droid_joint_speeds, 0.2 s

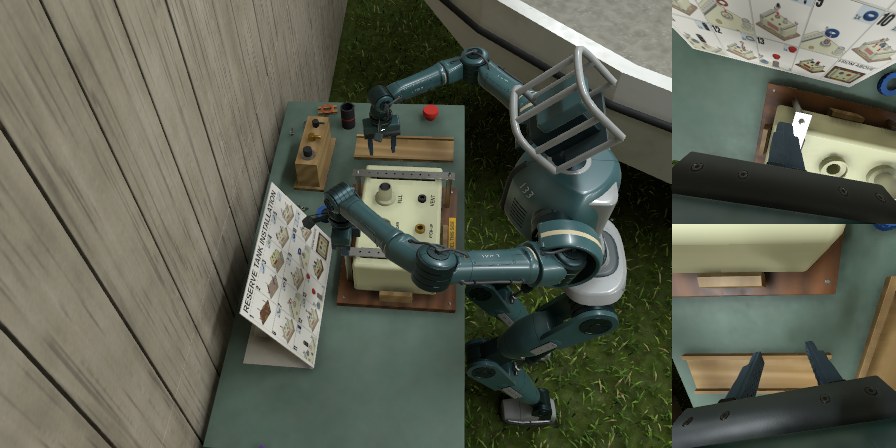R joints 88 57 -93 87 -91 86 -72, 504 -345 103, -1 0 -100, 98 21 -1, 58. L joints 107 21 -107 69 -71 86 45, 561 126 201, 0 0 -100, 0 -100 0, 0. Torso joints 306. Base. Camera 354 1143 1593, 14 -61 -78, -99 -12 -8

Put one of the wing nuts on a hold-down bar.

[-0.14, 0.00, -0.03, -0.17, -0.06, -0.16, 0.00, 0.47, -0.01, -0.03, 0.00, -0.04, 0.01, 0.02, -0.01, 1.00, 0.000, 0.000, 0.000, 0.00]
